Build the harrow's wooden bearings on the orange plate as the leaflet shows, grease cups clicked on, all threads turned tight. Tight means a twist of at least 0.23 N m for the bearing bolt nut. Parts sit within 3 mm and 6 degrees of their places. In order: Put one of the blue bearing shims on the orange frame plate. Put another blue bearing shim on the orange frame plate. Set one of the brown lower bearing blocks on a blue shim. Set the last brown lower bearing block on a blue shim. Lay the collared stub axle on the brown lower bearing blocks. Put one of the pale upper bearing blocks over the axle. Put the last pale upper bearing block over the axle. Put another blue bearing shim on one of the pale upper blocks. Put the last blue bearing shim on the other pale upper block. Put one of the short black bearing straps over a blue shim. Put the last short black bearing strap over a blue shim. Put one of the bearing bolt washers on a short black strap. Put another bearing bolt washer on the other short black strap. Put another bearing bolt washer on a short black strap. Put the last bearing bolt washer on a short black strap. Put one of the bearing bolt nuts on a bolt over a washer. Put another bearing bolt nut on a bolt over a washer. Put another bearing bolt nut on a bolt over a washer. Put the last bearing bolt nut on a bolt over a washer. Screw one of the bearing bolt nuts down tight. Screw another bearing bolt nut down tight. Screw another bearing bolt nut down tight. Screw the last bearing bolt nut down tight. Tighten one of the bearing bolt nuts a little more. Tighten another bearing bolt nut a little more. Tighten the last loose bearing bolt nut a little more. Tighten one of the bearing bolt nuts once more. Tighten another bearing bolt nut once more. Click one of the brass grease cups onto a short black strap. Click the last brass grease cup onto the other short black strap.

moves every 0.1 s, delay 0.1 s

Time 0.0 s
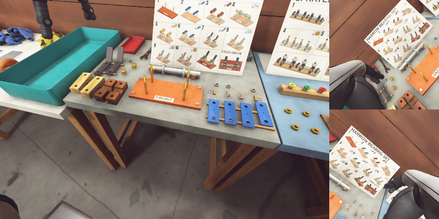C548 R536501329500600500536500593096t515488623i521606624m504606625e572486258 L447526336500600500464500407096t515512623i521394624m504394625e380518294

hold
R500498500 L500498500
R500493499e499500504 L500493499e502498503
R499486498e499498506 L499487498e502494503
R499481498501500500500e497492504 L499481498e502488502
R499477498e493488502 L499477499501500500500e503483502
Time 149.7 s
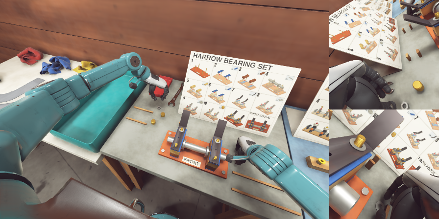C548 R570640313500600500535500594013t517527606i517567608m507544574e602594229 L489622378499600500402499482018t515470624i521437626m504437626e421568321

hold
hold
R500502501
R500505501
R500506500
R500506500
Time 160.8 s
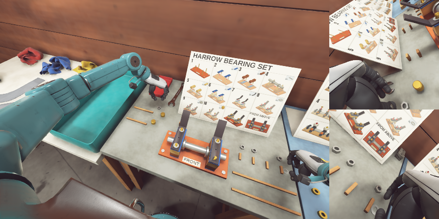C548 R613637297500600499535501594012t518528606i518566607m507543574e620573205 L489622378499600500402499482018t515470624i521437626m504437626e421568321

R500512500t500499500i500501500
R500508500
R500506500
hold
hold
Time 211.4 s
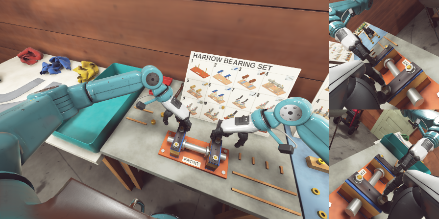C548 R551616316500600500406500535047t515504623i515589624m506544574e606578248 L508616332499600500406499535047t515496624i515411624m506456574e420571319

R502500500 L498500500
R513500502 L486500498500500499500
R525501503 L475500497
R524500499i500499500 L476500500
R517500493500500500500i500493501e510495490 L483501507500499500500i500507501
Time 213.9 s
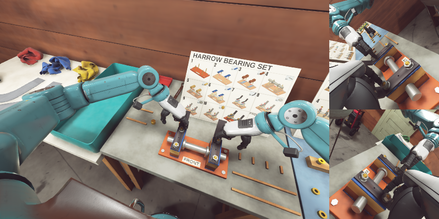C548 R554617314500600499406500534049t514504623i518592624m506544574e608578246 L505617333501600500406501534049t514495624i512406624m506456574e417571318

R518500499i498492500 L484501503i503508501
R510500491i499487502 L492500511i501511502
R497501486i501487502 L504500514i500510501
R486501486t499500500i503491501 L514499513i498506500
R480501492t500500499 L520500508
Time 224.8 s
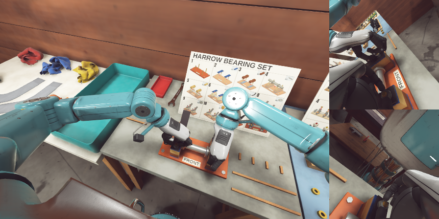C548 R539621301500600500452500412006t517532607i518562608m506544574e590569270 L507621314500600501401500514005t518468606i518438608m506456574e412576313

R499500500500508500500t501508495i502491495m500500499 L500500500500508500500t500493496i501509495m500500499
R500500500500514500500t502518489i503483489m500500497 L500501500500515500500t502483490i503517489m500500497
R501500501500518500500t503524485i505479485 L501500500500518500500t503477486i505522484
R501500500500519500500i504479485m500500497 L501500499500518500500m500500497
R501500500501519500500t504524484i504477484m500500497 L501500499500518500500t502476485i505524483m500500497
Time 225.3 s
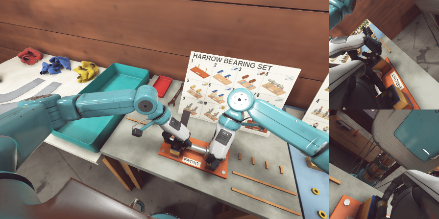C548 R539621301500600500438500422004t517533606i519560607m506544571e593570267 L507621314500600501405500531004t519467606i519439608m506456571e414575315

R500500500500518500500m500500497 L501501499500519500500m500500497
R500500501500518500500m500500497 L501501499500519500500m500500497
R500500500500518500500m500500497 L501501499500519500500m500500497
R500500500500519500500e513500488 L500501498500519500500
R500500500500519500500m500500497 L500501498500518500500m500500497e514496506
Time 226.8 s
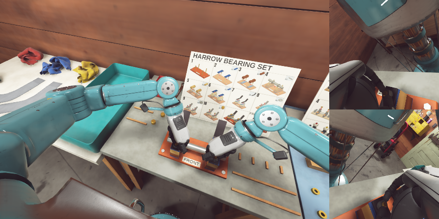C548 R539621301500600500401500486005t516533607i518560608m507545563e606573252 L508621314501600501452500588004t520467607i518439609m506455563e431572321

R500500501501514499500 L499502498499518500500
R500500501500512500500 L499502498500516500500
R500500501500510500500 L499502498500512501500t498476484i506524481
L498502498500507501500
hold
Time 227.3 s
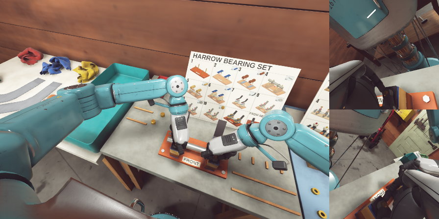C548 R539621301500600500400500508005t516533607i519560608m507545563e609574248 L508621314501600500477500597004t523467607i518439609m506455563e437572322

R500500501500501500500
hold
R500500501500502500500 L498502499500502501500
R500500501500508500500 L498502499500506501500
R501500501500514500500 L498502498500511500500
R501500501500514499500 L498502498500511500500
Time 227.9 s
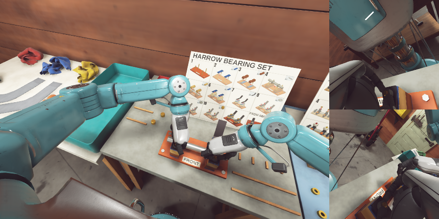C548 R539621301500600500401500513005t515533607i518560608m507545563e609574247 L508621314501600500482500598004t522467607i518439609m506455563e439571322

R500500501500512499500 L498502499500509501500t496476484i506525480
L498502499499506501500
R501500502500503500500t508525483
hold
hold
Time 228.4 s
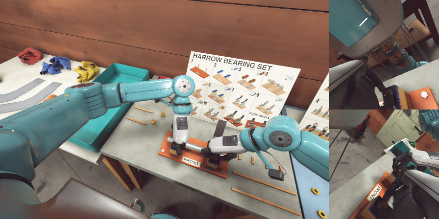C548 R539621301500600500404500528005t514533607i519561608m507545563e611574244 L508621314501600500494500600004t523467607i518439609m506455563e442571323

Rt505514493i502487493 L498501499t497487493i503514491
R500499502t499500500i500499500 Lt500499500i500501500
Rt500499500i500501500 L498500499t500501500i500499500
R501498502t500498500i500502500 L498499499t500502500i500498500
R501493502500499500500t500498500i500503500 L499494501501497500500t500502500i499497500
R502489504500495500500t500497500i500503500 L500490504501491500500t500503500i500497500
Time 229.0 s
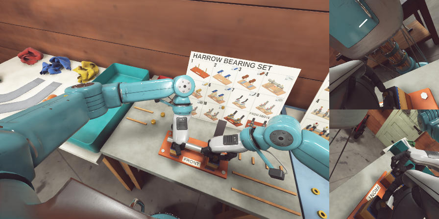C548 R540620302500600500404500529007t514532607i519561608m507545563e611574244 L508620313501600499495501600006t523468607i518438609m506455563e442571322

R505490513500485499500t501498500i499503500m500499504 L502491508500479500500t499502500i500497500m500501503e485496502
R508494523499475499500t502499499m500498507 L504494512500468500500t497501500i500498499m500501506e477498501
R509497529499469499500t503500499i499501499m500498508 L504497515500462500500t496500500e473500498
R509500529500469500500m500500506 L504498515499461500500i500500499m500500506
R508504524500473500500m500501505 L504499513499461500500t498500499m500500506
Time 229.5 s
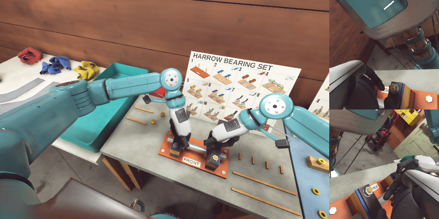C548 R543616312501600500400501491010t516529607i518565608m507543570e605571255 L509617319500600500447500585010t520470607i517435608m506456568e433570323

R507509518500479500500t501500500 L504499513500461500500
R504511511501488499500 L504500514500461500500t499500500m500500503
R502510504i500499500 L504501514500461500500
R501506500 L504502513500461500500
L504502513500462499500
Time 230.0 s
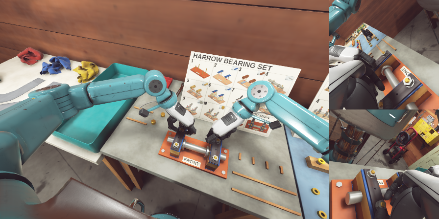C548 R546621318501600500406501466010t517529606i518565608m507544574e595569266 L511617326499600500404499529010t518470607i518435608m507456574e421571320

R500501500 L504504512500466499500
L504507510500471499500
L502510506500482500500
L500510502
L500507500
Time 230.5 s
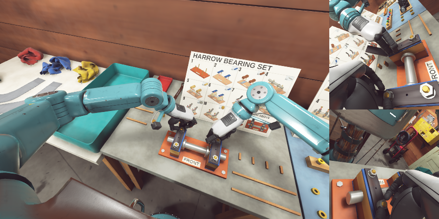C548 R546621318501600501406501467010t517529606i518564608m507544574e595570266 L513620331500600500402500481010t518470607i518435608m507456574e418574317

hold
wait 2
Rt500505500i500495500 Lt500495500i501505500
L499500499
Li501506500
R500500499500501500500t500499500i500499500 L500500500500501500500t500502499i500501499
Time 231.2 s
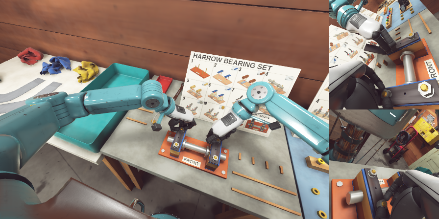C548 R546621318501600501406501467006t517532607i518561608m507544574e595570266 L513621331500600500402500481005t518468607i518438608m507456574e418575317

R500500499500508500500t501508495i502491495m500500499 L500500500500507500500t501493495i502510494m500500499
R501501500500515500500t503517490i504483489m500500497 L501500500500514500500t502483490i503518488m500500497
R501500500500518500500t503524485i505478484 L501500500500518500500t503477486i505523484
R501500500500519500500m500500497e514501487 L501500499500519500500m500500497
R501500500500520501500t505525485i505477484m500500497 L501500499500519500500t501476485i504524483m500500497e506493506
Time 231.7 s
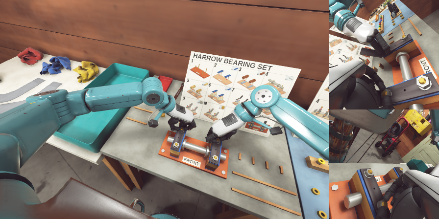C548 R546621318501600500402501480005t517532606i518560608m507544572e599571262 L513621331500600500400500494004t519467606i519439608m507456572e419573318

R501500501500519501500m500500497 L501500499500518500500i506524483m500500497
R501500501500516500500m500500497 L501501499500516500500m500500497
R501501500500513500500t506524484m500500497 L501501499500513500500
R501501500500508500500 L500501498500508500500i506525482m500500497
Rm500500497 L500501498
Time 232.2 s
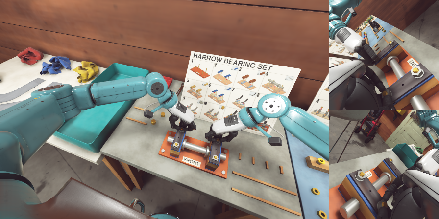C548 R546621318501600500401501514004t515533607i519560608m507544567e604571256 L513621331500600500404500527004t520467607i518439609m507456567e423571320

hold
Li506525481m500499498
R500501501500502500500m500501498
R500501501500506500500 L500501498500505500500
R501501500500509500500 L500501498500509500500
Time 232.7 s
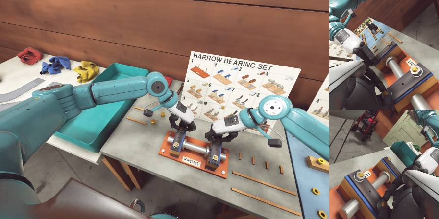C548 R546621318501600500401501517004t515533607i519561608m507544564e605571256 L513621331500600500404500529004t521467607i518439609m507455564e423571320

R501501500500510500500 L500502498500510500500
R501501501500509500500 L500501498500509500500
hold
Rt508524483
hold
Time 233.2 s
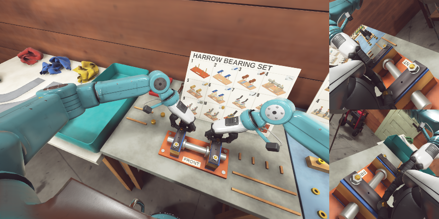C548 R546621318501600500404501529005t514533607i519561608m507545563e606572253 L513621331501600501409500540005t522467607i518439609m507455564e425571321

hold
R500500500500500500500
hold
Lt497476484i506525480m500500499
hold
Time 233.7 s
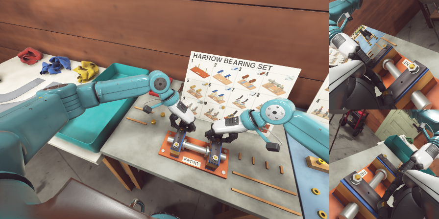C548 R546621318501600500404501529005t514533607i519561608m507545563e606572253 L514620331501600501409500541005t522467607i518439609m507455564e425571321

Rt506516491i502484491 Lt498485491i504517489
Rt501503499i500497499 Lt500497499i501503499m500500501
Rt500499500i500501500 Lt500501500i500499500m500500501
R500500500500502500500t499498500i499502500 L500500498t500502500i500498500
Rt500497500i500503500 L498496500t500503500i499497500
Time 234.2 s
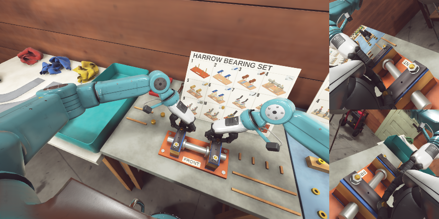C548 R546621318501600500404501529005t514533607i519561609m507545563e606572253 L513621331501600501409500541005t522467607i518439610m507455564e425571321

R500499500t500497501i500503500 L494486504t500503501i499497500
R501494500t500497500 L485481511500499500500t500502500
R503483499t502499499i499502499m500499505 L470488522500498500500t498501500i500498499m500501504
R511475494500501500500i499501499m500498507 L459501530500497500500t497500499i500500499m500501507
R528475487t503500499m500498508 L456516532500497500500t497500499i500500498m500501507
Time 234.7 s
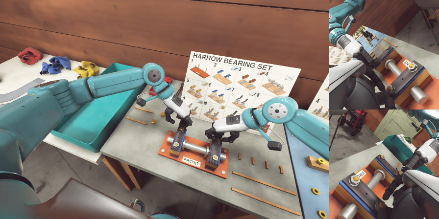C548 R546619318501600500405501530011t514529607i519564609m507545563e607571253 L509615334501600501409500541010t522470607i517435610m507455564e420568321

R543480480500501500500t502500500i499500500m500500506 L460525529500498501500i500501499m500500506
R550483476500502500500m500501505 L465526525500498501500
R551487475499502500500 L471522521500498500500t499500500m500500503
R551490475499502500500 L479517515
R550492477e517484464 L486512510
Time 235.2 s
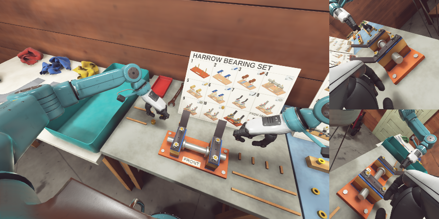C548 R568607308501600500406501533011t517529606i517565608m507544574e619564238 L487625350501600500407500536010t518471606i517435608m507456573e411570317

R545494479499501500500 L494505505501499501500
R537496482499502500500
R528497487
R518498492
R508499496
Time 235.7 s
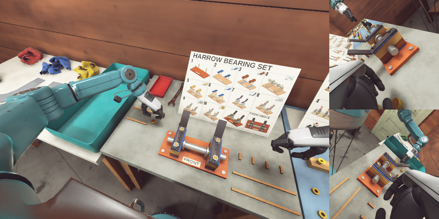C548 R590604298500600500407500536011t517529606i517565608m507544574e625558223 L483628353500600501406500535009t518471606i517435608m507457574e411570316

R502500499500500500500
R500500500
hold
L500503500t499504500i499496500
L499509502499500500500e503500501
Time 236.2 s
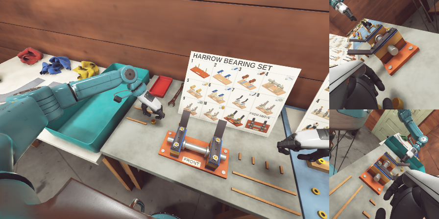C548 R592603297500600500407500536011t517529606i517565608m507544574e625557221 L483628353500600501406500535010t518471606i517435608m507457574e411570316

L499516503i500497500
L500522503
L500524500
L500518500
L500510500
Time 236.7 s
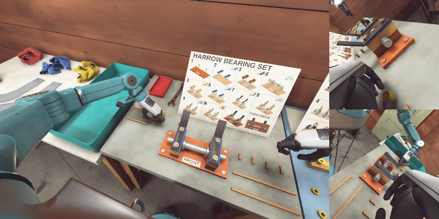C548 R592604297500600500407500536011t517529606i517565608m507544574e625557221 L483638353500600500406500535015t517474606i517432608m507457574e414573316

hold
L500501500
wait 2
Lt500496500i500505500
Lt501495500
Li501505500
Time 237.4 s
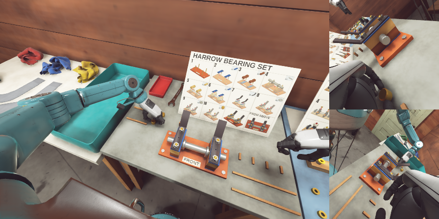C548 R592603297500600500407500536011t517529606i517565608m507544574e625557222 L483640353500600500406500535012t517473606i517434608m507457574e414574316

Li501505500
Lt500501500i501503499
Lt501491496i502511494m500500498
Lt502481490i504518488m500500497
Lt502476487i504521486m500500497
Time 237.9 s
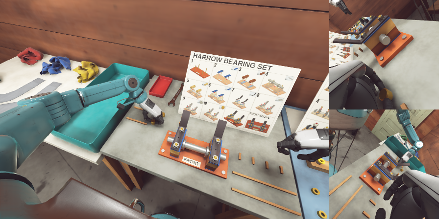C548 R592603297500600500407500536011t517529606i517565608m507544574e625557222 L483640353500600500406500535008t518470606i518438608m507456573e414574316

Lt502477487m500500497
Lt503475485i506524484m500500497
Li505524484m500500497
Lm500500497
hold
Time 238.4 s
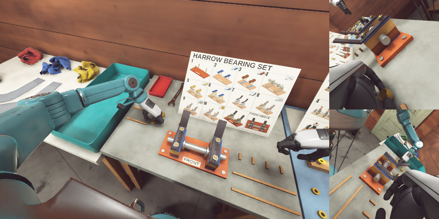C548 R592603297500600500407500536011t517529606i517565608m507544574e625557222 L483640353500600500406500535007t518469607i518438608m507456568e414574316

L500499500i505525483m500500497
L500496500
L500490500m500500497
L500485500
L500480500
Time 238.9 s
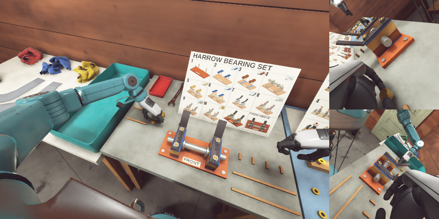C548 R592603297500600500407500536011t517529606i517565608m507544574e625557221 L483637353500600500406500535007t518469607i518438609m507456564e414573316

L501475500m500499499
L505471495
L514470483
L523471473e496490503
L528475468e500492504
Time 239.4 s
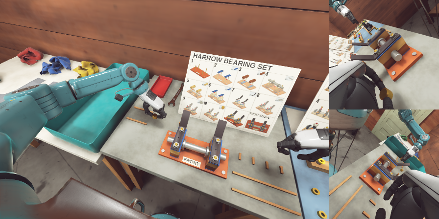C548 R592603297500600500407500536011t517529606i517565608m507544574e625557221 L487623349500600500406500535007t518469607i518438609m507455563e410569317

L531480465e505496504
L533486463
L532492464
L529497467
L524500472
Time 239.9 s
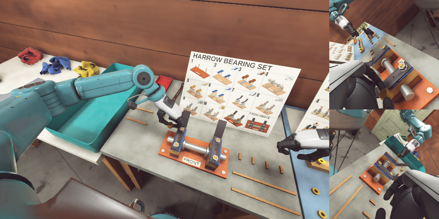C548 R592604297500600500407500536011t517529606i517565608m507544574e625557222 L503615330500600500406500535007t518469607i518438609m507455563e414567319

L518501479
L511501487
L505501494
hold
hold
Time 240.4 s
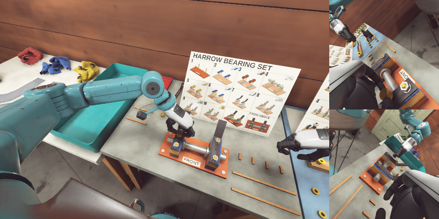C548 R592604297500600500407500536011t517529606i517565608m507544574e625557222 L510616322500600500406500535007t518469607i518438609m507455563e419570320

hold
L500502500
L500504500
L500505500
L501506500
L501506500
